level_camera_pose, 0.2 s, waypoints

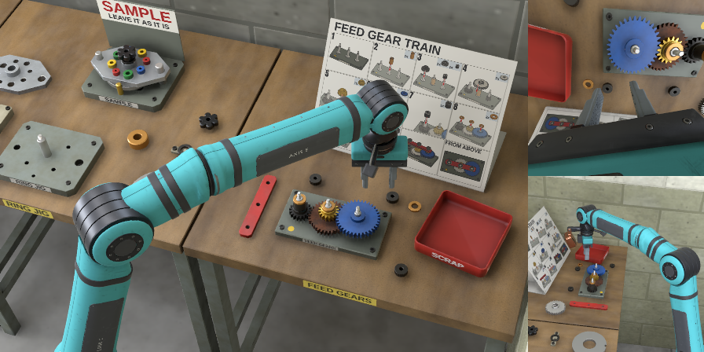R 125 1448 1174, 0 100 0, -100 0 7, 44. Camera 1565, -6 77 64, 100 8 0
R531862544500600500400500507044

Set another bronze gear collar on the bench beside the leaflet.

R516862541500600500402500522044
